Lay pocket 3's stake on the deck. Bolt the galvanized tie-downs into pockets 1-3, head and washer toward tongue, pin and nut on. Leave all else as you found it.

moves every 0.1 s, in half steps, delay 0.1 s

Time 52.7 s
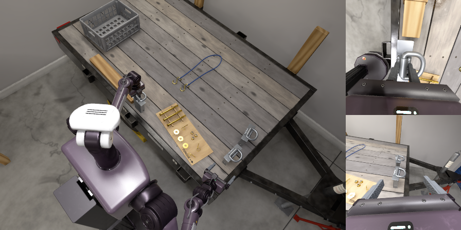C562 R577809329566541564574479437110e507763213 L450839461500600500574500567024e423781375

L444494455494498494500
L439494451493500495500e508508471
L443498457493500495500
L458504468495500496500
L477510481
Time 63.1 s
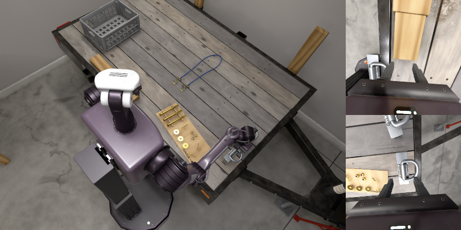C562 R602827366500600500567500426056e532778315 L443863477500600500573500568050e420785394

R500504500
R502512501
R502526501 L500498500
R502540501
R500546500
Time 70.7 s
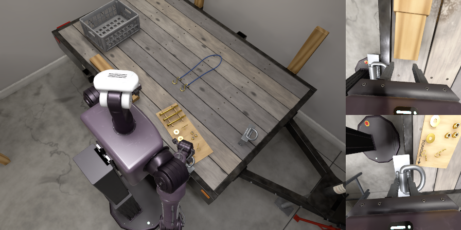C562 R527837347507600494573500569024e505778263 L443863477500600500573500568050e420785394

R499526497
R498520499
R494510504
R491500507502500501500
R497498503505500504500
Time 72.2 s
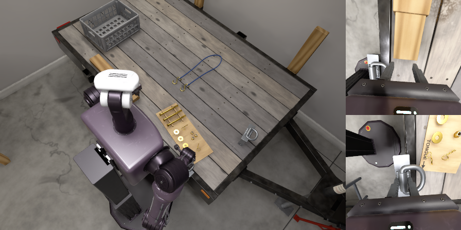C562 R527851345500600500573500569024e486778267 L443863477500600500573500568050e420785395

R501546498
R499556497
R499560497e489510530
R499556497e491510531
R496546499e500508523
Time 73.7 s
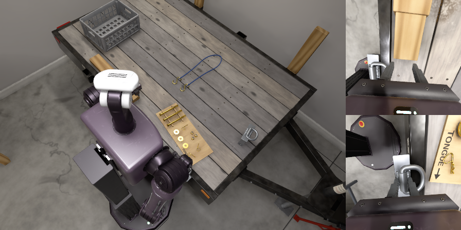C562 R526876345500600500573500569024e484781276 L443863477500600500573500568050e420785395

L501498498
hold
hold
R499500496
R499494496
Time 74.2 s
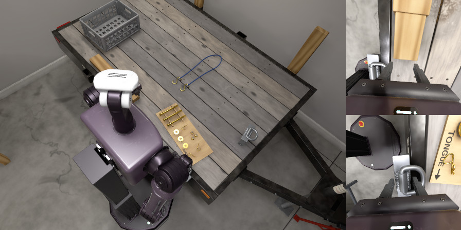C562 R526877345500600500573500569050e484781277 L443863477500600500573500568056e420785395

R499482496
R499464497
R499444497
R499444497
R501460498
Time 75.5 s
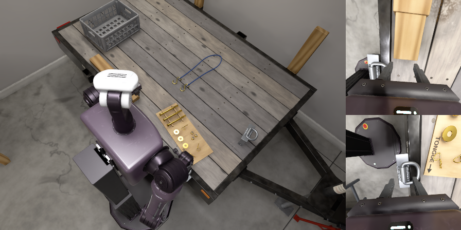C562 R526863345500600500573500569050e484779271 L443863477500600500573500568056e420785395

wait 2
L515498495500504500500
L550498490497514497500
L597496483494526494500
L642488475493538491500
L677476466491552489500
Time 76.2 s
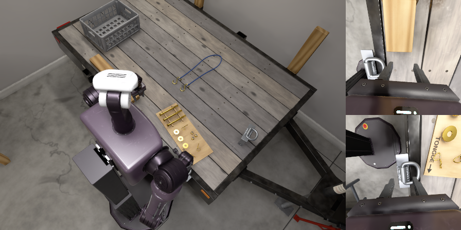C562 R526863345500600500573500569050e484779271 L454863475502600498580500560056e424785396

L699460459493564489500
L705442453497570490500
L698428448501574492500
L681418449506574496500
L657412451509570499500
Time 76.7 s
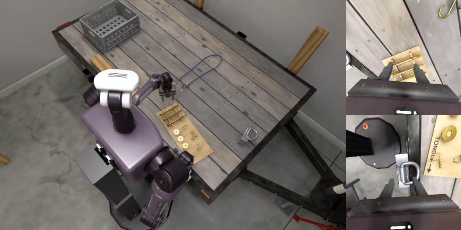C562 R527863345500600500573500569050e484779271 L513849463506599490600493495056e452777407

L627414457512562502500
L597426466512552502500e561460513
L567442477509540503500e546468508
L544458484508526503500e532476507
L520478492506512500500e515486505
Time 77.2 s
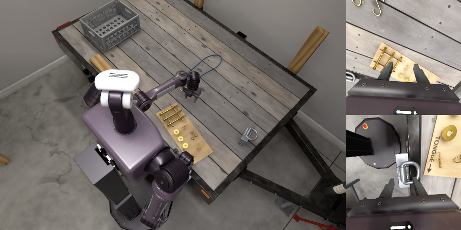C562 R527863345500600500573500569050e484779271 L541830454500600498586499449056e466768410

L503494497503504499500
hold
hold
hold
hold
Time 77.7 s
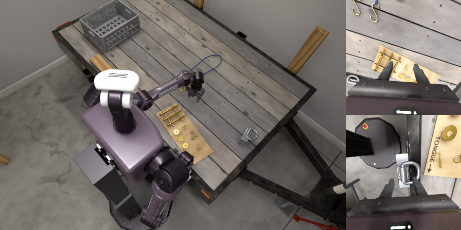C562 R527863345500600500573500569050e484779271 L544827453500600500583500444056e467767410

hold
L496498499
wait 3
B501498500
B502493500
B505485500
R503500497 B508476500
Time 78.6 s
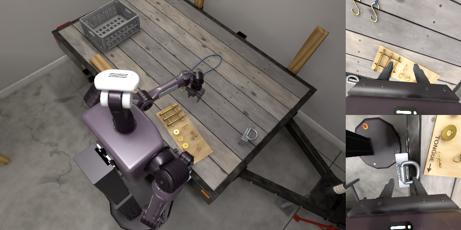C562 R527863345500600500573500569050e485779270 L544827453500600500583500444056e468767410

B511467500
B513460500
B515454499
B517448499
B518444500
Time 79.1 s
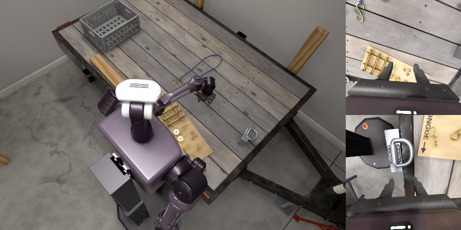C562 R548863333500600500573500569050e508779257 L565827441500600500583500444056e492767397

B519442500
B520439500
B521438500
B520439500
B519441499
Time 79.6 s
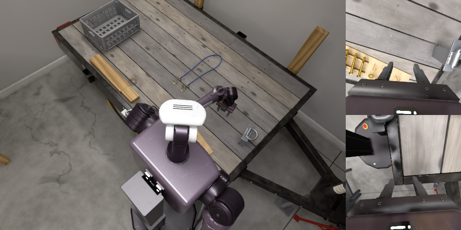C562 R576863317500600500573500569050e533779243 L593827426500600500583500444056e516767383

B519443499
B518447500
B516452500
B513458500
B511465500
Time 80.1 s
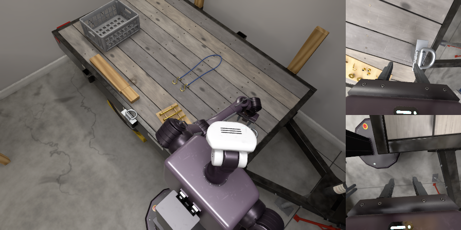C562 R605864301500600500573500569050e562779227 L622828409500600501583500444056e545767367

B509473500
B507481499
B504489500
hold
hold
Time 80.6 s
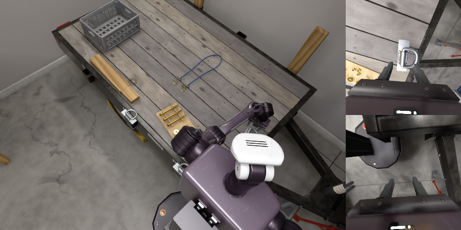C562 R617864294500600500573500568050e574779220 L635828402500600500583500444056e557767359

hold
hold
hold
L501506496
L498518495
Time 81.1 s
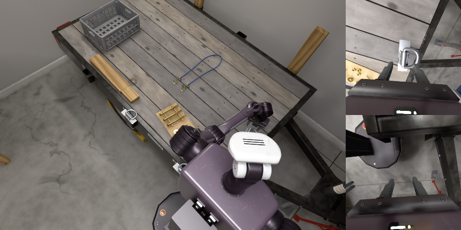C562 R617863294500600500573500569050e574779220 L634827403500600500583500444056e557767360

L495532496
L496544494500502500500
L495546496
L497544497
L499538497
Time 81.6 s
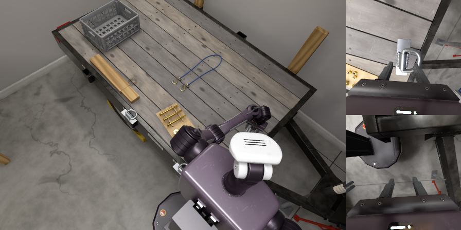C562 R617863294500600500573500569050e574779220 L634837401500600500582500443056e557767361

L499532497
L498524499
L498516499
L496508499
hold
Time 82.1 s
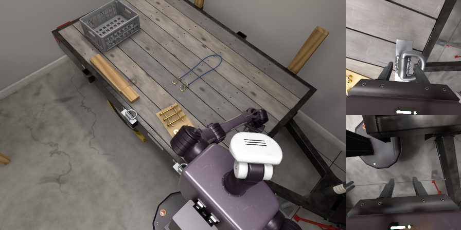C562 R617863294500600500573500569050e574779220 L634846401500600500582500443056e558765362

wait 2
L499498497500500500460
L499498497500500500460
L499496497500500500460
hold
L498498499500500500460
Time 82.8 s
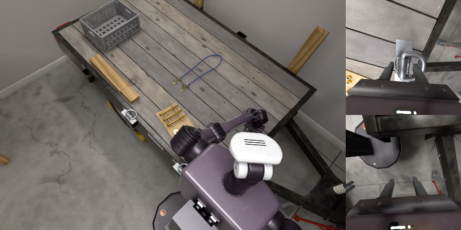C562 R617863294500600500573500569050e574779220 L634846401500600500582500443043e558765362

L499498497500500500490
L499496497500500500490
L499490497500502500490
L499484497
L499478496499500497490
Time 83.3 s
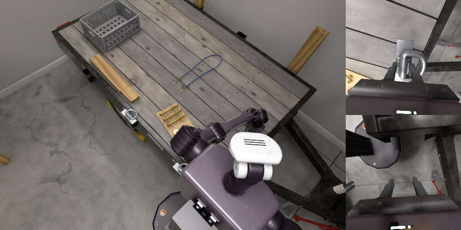C562 R617863294500600500573500569050e574779220 L634845402499600501582501443034e558765363

L499470497501500498467
L496478499500500500500
hold
hold
hold
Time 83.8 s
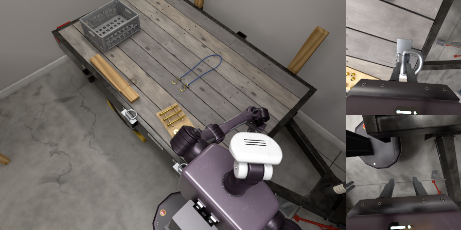C562 R617863294500600500573500569050e574779220 L634841401500600500582500443008e557766362

hold
hold
hold
hold
hold
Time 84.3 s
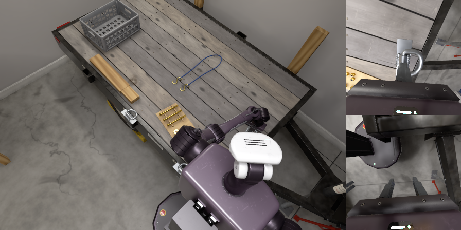C562 R617863294500600500573500569050e574779220 L634841401500600500582500443000e557766362

hold
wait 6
L498498499500500500537
hold
hold
hold
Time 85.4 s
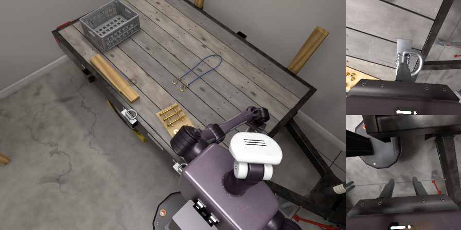C562 R617863294500600500573500569050e574779220 L634841401499600500582500443000e557766362

hold
hold
L497498497
hold
L496502499
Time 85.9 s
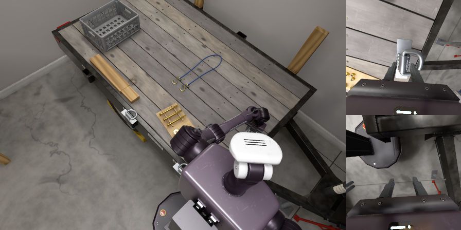C562 R617863294500600500573500569050e574779220 L634841401500600500582500443037e557766362

L496508499
L498514499
L497518501
L496520501
L496518499501500498500
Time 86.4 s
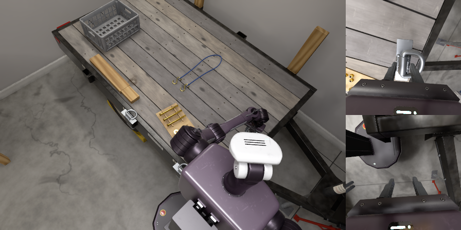C562 R617863294500600500573500569050e574779220 L634844401499600500582501443037e558766362

L496512499
hold
hold
L497506497500500500497
L497506497500500500508
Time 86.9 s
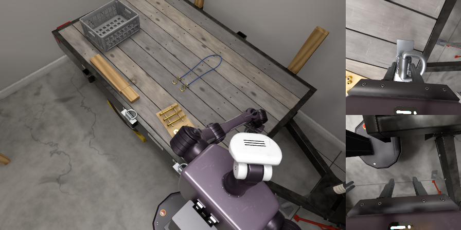C562 R617863294500600500573500569050e574779220 L634846402500600501582500443038e558765363

hold
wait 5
L497502497500500500490
hold
hold
hold
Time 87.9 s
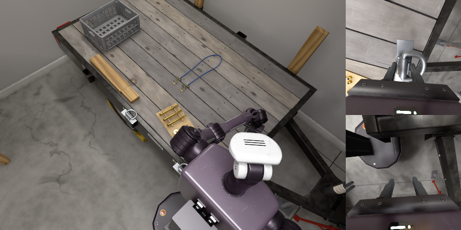C562 R617863294500600500573500569050e574779220 L634846402500600500582500443038e558765362

L497502497
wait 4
L497502497
L497498497
L497492497
L495486496498500499490
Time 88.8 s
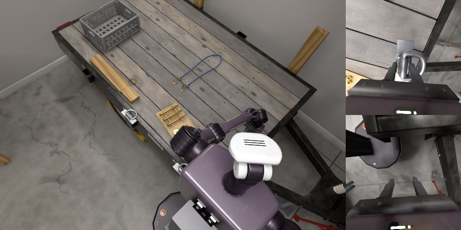C562 R617863294500600500573500569050e574779220 L634845402500600501582500443028e557766362

L497472497500500500472
hold
L499492497
hold
L498498499
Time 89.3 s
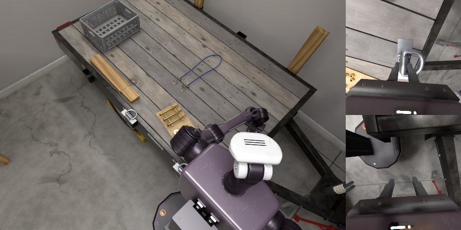C562 R617863294500600500573500569050e574779220 L633842401500600500582500443015e556767361

L496504499500500500536
hold
hold
hold
hold
